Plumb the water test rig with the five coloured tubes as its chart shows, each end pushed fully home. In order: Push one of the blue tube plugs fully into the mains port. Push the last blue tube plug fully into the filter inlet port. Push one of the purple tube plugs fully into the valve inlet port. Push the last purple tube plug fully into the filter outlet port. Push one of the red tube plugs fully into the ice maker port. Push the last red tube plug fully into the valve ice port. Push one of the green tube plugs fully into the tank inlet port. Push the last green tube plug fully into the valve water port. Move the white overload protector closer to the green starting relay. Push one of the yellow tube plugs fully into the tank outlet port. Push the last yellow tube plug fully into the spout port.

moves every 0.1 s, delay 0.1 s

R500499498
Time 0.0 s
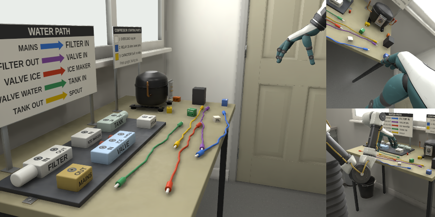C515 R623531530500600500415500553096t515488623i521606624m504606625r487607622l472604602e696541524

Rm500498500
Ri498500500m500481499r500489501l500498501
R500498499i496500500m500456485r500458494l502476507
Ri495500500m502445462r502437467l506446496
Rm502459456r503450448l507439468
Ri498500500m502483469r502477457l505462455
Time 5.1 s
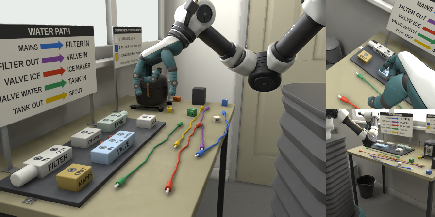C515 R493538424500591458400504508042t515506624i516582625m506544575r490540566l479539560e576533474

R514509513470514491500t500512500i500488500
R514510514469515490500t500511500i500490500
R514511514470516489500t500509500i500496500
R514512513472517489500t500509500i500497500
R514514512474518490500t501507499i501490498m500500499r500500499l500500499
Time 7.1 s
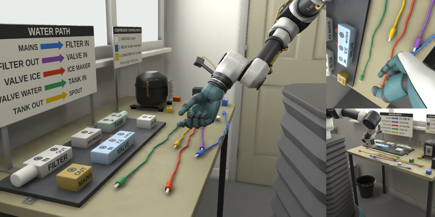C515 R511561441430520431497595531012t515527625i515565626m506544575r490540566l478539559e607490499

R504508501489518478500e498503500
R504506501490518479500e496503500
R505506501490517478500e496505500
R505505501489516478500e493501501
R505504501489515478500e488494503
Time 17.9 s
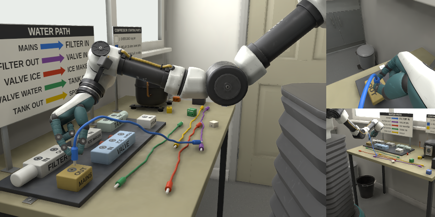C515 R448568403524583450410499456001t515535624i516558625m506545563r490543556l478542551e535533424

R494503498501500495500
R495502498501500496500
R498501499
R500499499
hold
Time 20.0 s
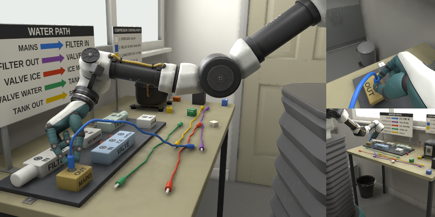C515 R446572403529582450410504456001t515535624i516558625m506545563r490543556l478542551e531528424

hold
R502502499t505536482i507467482
R502504499t506540478i508463478
R503507499t506541477i509462477
R504509499i509462476
R504511499500500499500
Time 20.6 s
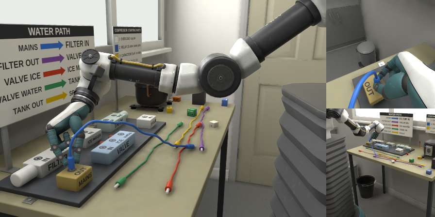C515 R446573403528582450410504456000t516536624i516558625m506545563r490543556l478542551e531528424

R504511499
R504508499
hold
hold
hold
R504504497
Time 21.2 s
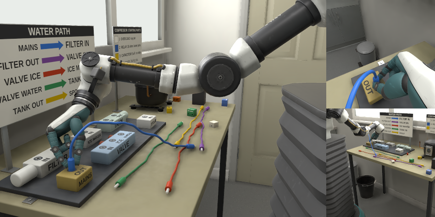C515 R446575403528582450410503456000t518536624i516558625m506545563r490543556l478542551e531528424

R504502497t501531485i506469484
R503500498t500511496i502489496
R502498498t500499500i500501500
Rt500497500i499503500
R502498498t500496500i499504500
Rt499492500i499507500m500499505r500498504l500499503
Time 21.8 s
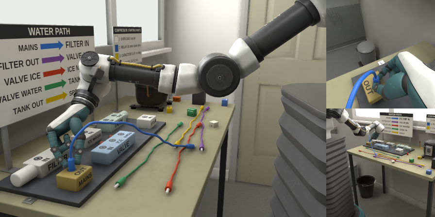C515 R446575403529582450410505456004t518534624i516560625m506545563r490543556l478542551e531528424

R502496501t498494500i499507500m500499504r500499503
R501492515502502500500t498497500i500503500m500499507r500498507l501498506
R501489530505506499500r500500504l501499503
R507487542508510499500i500498500m500501504r500500504
R516487545510512498500m500501503r500500502l500500502
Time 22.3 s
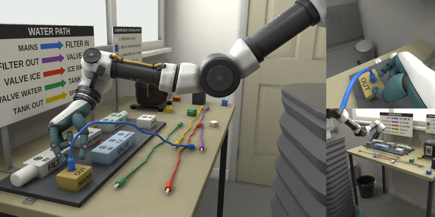C515 R446573409528583451409506459013t516527624i515567625m506543570r490541562l478539556e532529426

R525488543511514498500i500499500m500500502r500500502
R530490539512515498500m500500502
R534493535513515499500m500500502r500499501l501500502
R537493534513514499500r500499501
R540496532513514499500r500499501
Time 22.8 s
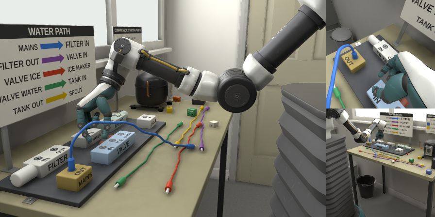C515 R457568430519591462402514484012t515528624i515566625m506544573r490541565l478539558e546541434

R542499532513514498500
R543502530514514498500
R544503530514514498500
R545505530514514497500
R546506531514513496500
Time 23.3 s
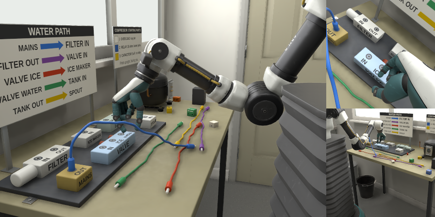C515 R477569447514597480402517512012t515528624i515566625m506544574r490540566l479539559e566550440

R545507531514513496500
R543508531514513495500
R542508531514514495500
R541507531514514494500
R540505530514514494500
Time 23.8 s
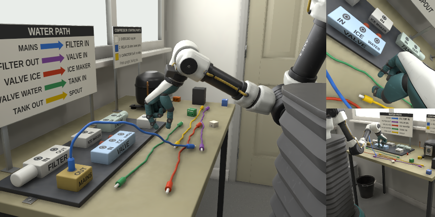C515 R499573463518598499409517538012t515528624i515566625m506544574r490540566l479539559e586553447

R539502529514514495500
R539497527514513497500
R539492524514513499500
R534486517513511501500
R527483510511509502500
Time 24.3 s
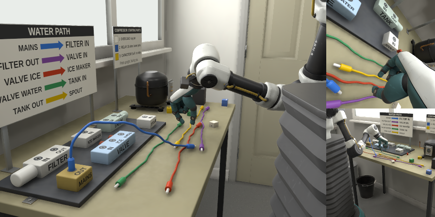C515 R520573478526595516422511562012t515528624i515566625m506544574r490540566l479539559e602550454

R516487504507505502500
hold
hold
hold
hold
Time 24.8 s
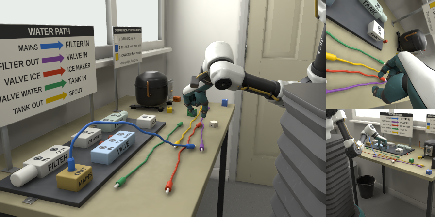C515 R527569482525594524427502569012t515528624i515566625m506544574r490540566l479539559e609548456

hold
R498500499
hold
hold
hold
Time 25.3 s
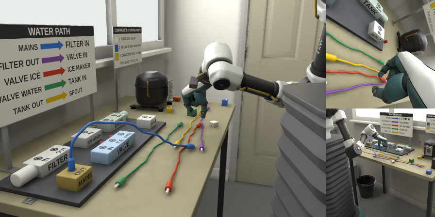C515 R527569482525594524427502569012t515528624i515566625m506544574r490540566l479539559e608548456

B500501501
B497506510
B492515527
B486525546
B482532558
B480534562
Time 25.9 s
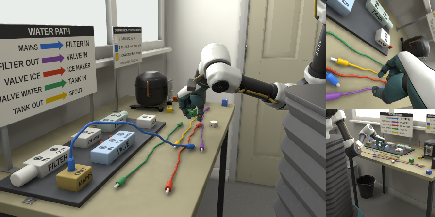C515 R522570472524594525423502563012t515528624i515566625m506544574r490540566l479539559e605548450

B482532558
B486525545
B492515527
hold
hold
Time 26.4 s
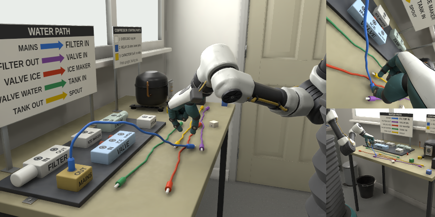C515 R514569441518594530413502549012t515528624i515566625m506544574r490540566l479539559e599548438

hold
hold
hold
hold
hold
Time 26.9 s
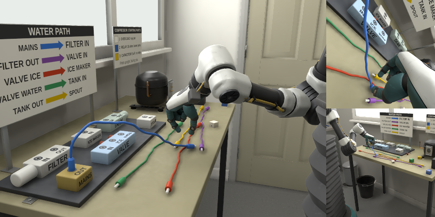C515 R513569443519594529413502548012t515528624i515566625m506544574r490540566l479539559e599548437

hold
hold
R501498504504504500500
R502497509508508501500
R503500510511511501500
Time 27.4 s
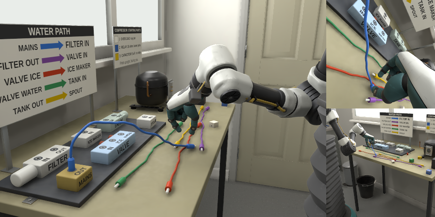C515 R513569443519593530413501550012t515528624i515566625m506544574r490540566l479539559e599548436

R502504508513512500500
R502506506515513500500
R502506506516513500500
R502507506515513500500
R502507505515513500500
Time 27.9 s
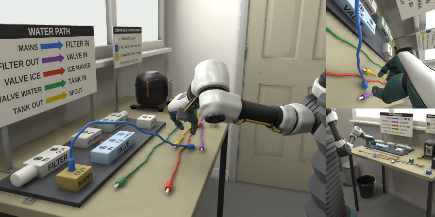C515 R515571448526585546425488565012t515528624i515566625m506544574r490540566l479539559e596554422

R502506504515512499500
R501505502515512499500
R501510501513510499500
R501514500510508499500
R501511500506504500500
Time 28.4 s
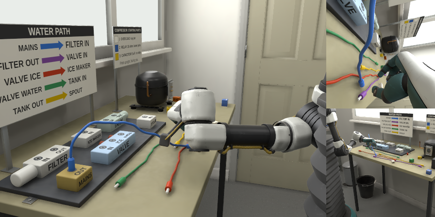C515 R516574451538572559440471574012t515528624i515566625m506544574r490540566l479539559e591557412

hold
hold
hold
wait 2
R500498500
R501498500
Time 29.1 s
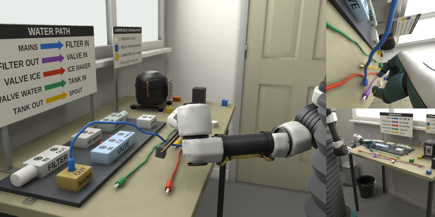C515 R517577451540569561442467575012t515528624i515566625m506544574r490540566l479539559e591557411

hold
hold
hold
R501507503
R502516507
R502521510
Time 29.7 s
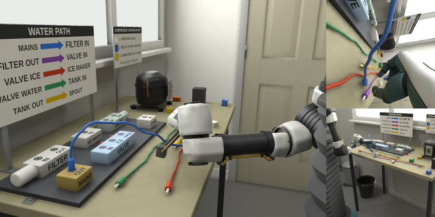C515 R517578452540569561442467575012t515528624i515566625m506544574r490540566l479539559e591557411

R501518508
R500512505500499500500
R500505501
R500501499
R500500499
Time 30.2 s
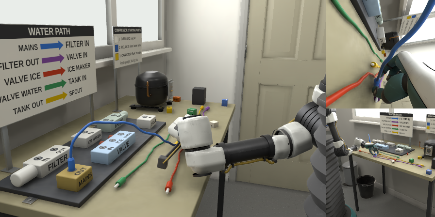C515 R517586455540568561442467574012t515528624i515566625m506544574r490540566l479539559e592557413

Rt501499500
Rt501504500i500495500
hold
Ri500495500
Rt501503500i501495500
Rt501503500i501495500
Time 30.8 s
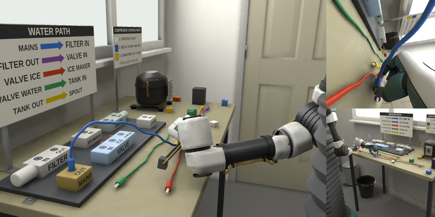C515 R517586455540569561442467574006t515532624i515561626m506544574r490540566l479539559e592557413

Rt500499500i500498500
Rt501508498i501491497m500499499r500500499l500500499
Rt502518494i503482492m500500497r500500497l500500497
Rt503525490i505476489
Ri504478490m500500497r500500497l501500497
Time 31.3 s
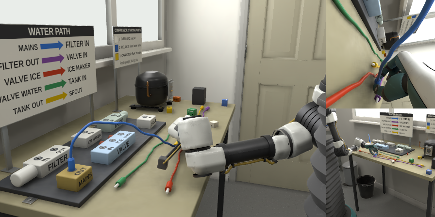C515 R517586455540569561442467574003t515533624i516557625m507544573r490540564l479539558e592557413

Rt503525490i504478490m500500497r500500497l501501498
Rm500500497l501501498
Ri503477489m500500497r500500497l500500498
hold
Rm500500497r500501497l500500498
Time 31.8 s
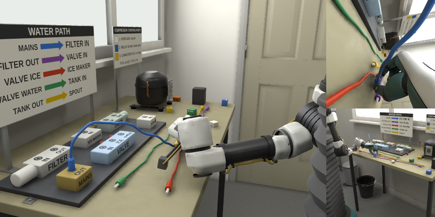C515 R517586455540569561442467574001t514534624i518557625m507544568r490540560l479540554e592557413

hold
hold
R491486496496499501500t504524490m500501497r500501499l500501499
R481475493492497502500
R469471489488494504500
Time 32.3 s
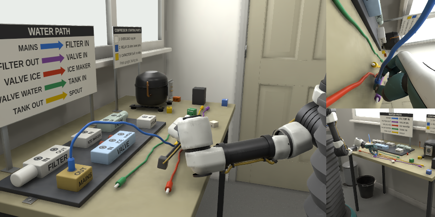C515 R517585455539570560442468575002t514534624i517557625m507544565r490541557l479540552e592557414

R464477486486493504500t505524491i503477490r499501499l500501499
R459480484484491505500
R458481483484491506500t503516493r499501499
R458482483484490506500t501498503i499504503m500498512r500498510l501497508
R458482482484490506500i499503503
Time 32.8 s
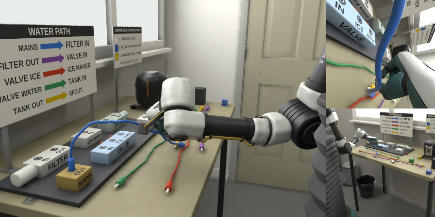C515 R498575448527585546434482573000t514541622i518550623m507545563r490542556l478542551e579555414

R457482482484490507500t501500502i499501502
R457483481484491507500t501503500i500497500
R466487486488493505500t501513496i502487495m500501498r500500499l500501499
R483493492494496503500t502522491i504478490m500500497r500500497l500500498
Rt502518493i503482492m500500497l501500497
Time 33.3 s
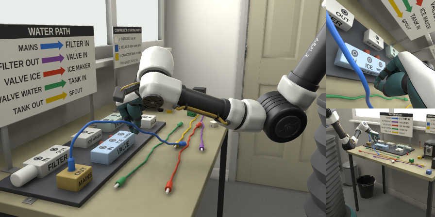C515 R477568439512596525425492565000t515541624i517551626m507543574r490540566l479539559e565551414

R502499499t501508497i501493497m500500497r500500497l501501497
Rt501503499i500497499m500500497r500500497l501501497
R504497501501500499500t501502499i500498500l500500499
R510493505504500496500t501496499i500503500m500500501r500500501l501500501
R518492510508499492500t501490500i499510500m500500504l500500503
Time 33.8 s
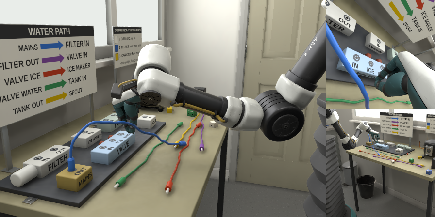C515 R476567439511596524424493565000t514541624i517552626m507543569r490540561l479540555e564550414

R525497514511499490500t500488500i498515500m500500505r500500502l500500503
R531503516513498488500i498512499r500500502l500500503
R534507517514499487500r500500502l500500502
R535509516514499487500r500500502
R534511516514499487500r500500502
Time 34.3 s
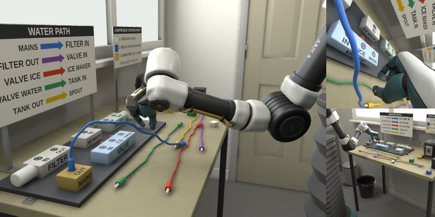C515 R489567447526587541422495562011t515528624i515565625m507543574r490540564l479540559e570552417

R534511516514498487500
R533510515514499487500
R530511513513499487500t500501500
R524515510510499489500
R517516506507499493500
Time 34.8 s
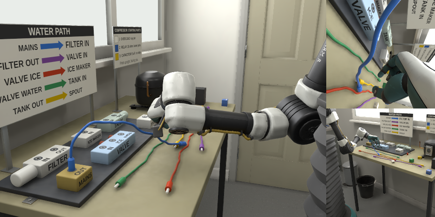C515 R506572455542568560419498559011t515528624i515566625m507543574r490540566l479540559e582554419

R509510502
R503503500501500499500
hold
hold
R506503508
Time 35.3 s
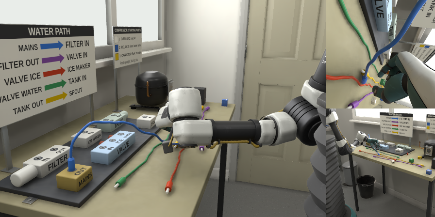C515 R510577457546561564419500558011t515529624i515566625m507543574r490540566l479540559e586555419

R513508517
R518513523
R517515520
R511515513
R505512505
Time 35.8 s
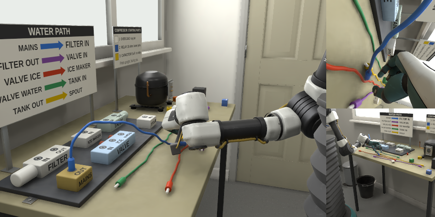C515 R516582465546561564419500559011t515529624i515566625m507543574r490540566l479540559e592553427

R500507498
R497504494
R494501491
R492500490
R492499488
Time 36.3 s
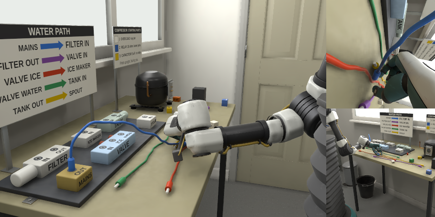C515 R516586465546561564419500559011t515529624i515566625m507543574r490540566l479540559e593553426

R492500488
R493499489
R495499492i500499500
hold
R499499498i500498500
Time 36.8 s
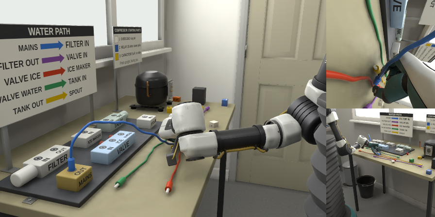C515 R513586460546561564419500559011t515529624i515566625m507543574r490540566l479540559e589555420

hold
Rt500504500i500495500
hold
Rt500504500i501494500
Rt500503500i501494500
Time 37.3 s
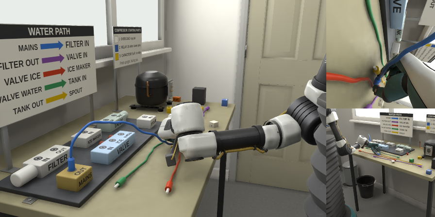C515 R512586460546561564419500559006t515531624i515562626m507543574r490540566l479540559e589555420

Rt500503500
Rt501505499i501493498
Rt502516495i503483493m500500497r500500498l500500498
Rt503525491i505475489r500500497
Rt502519493i504480492m500500497r500500497l501500497
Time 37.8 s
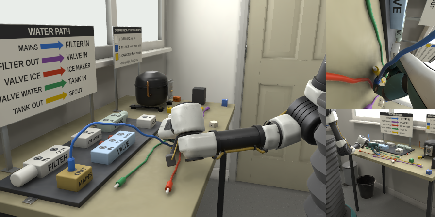C515 R512586460546561564419500558002t515533624i516558626m507543573r490540566l479540559e589555420

Rt501512497i502488496m500500497r500500497
Rm500500497r500500497l501501498
Rt502514496i499484494m500500497r500500497l500500498
Rt502512496i501487495m500500497r500500497l500500498
Rm500500497l500500498
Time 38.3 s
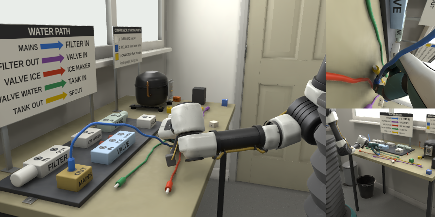C515 R512586460546561564419500558002t514534624i516558626m507544568r490540561l479540555e589555420

Rm500500497r500501497l500501498
Rm500500497l500501498
hold
R499497498
R491487495497499502500m500501499r500501499l500501499
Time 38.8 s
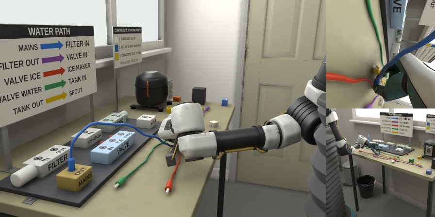C515 R512586460546561564419500558002t514533624i516557626m507544564r490541557l478541552e589555420

R481475491493498505500
R470471487488497507500
R462475483485497509500r499502499
R458479480484496509500
R456480478484496510500
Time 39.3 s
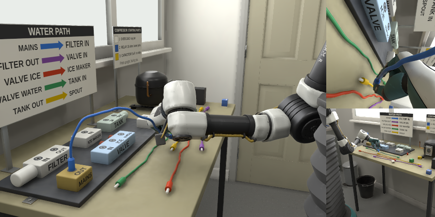C515 R502578455538574556417501556003t514533624i516557625m507545563r490542556l478542551e581554420

R455479478483495510500
R454478478483495509500
R454478478483495509500t501514496i502486495
R454479478483496509500t502513497i502487496
R454482478483496509500t502514496i503486495
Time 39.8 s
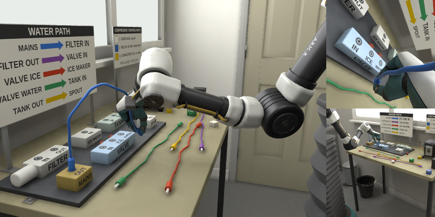C515 R478569444522591535413503549003t514533624i516557625m507545563r490543556l478542551e564549418

R454485479483496509500t502517495i503483494
R455489480483496509500t502520493i503480492
R455492480483496510500t503522492i503478491
R456496480483496509500t504525490i505476489
R456498481482496509500t504527489i505473487
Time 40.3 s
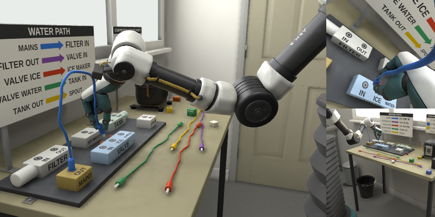C515 R454563433506600507409502542002t514534625i516557626m507545563r490543556l478542551e549542416

R456499480482496508500
R457500481482496508500
R459501480482496508500
R462502481483497509500
R470508484486498507500
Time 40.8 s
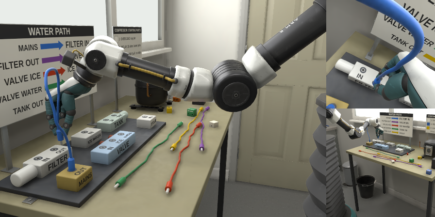C515 R432564423494597477406502534001t514534624i517557626m507545563r490543556l478542551e536532414

R481514489490499505500
R491512494495500503500
hold
Rt505523491i504476489
Rt503516495i502483494m500501499
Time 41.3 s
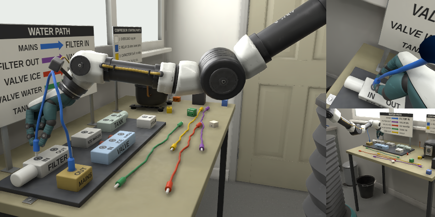C515 R422568418487592462405500533001t513534624i517557626m507545563r490543556l478542551e530525412

Rt503513496i502486495
hold
hold
R502498499
hold
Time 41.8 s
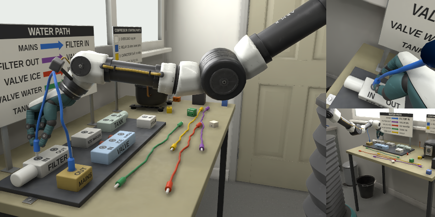C515 R422568418487592462405500533003t513534624i516558626m507546562r490543556l478542551e531526412

hold
hold
R501497499502500499500
R501498498503500497500
R500499497504500496500
R501501497504500496500
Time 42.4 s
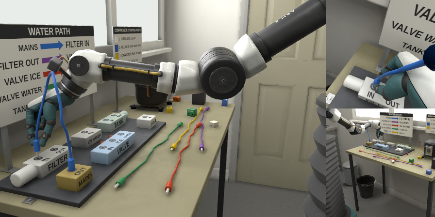C515 R422568418489593465406502533003t513534624i516558626m507546562r490543556l478542551e530525411

R501502498503500497500
R502505499
R501505500
R502504499
R502502499
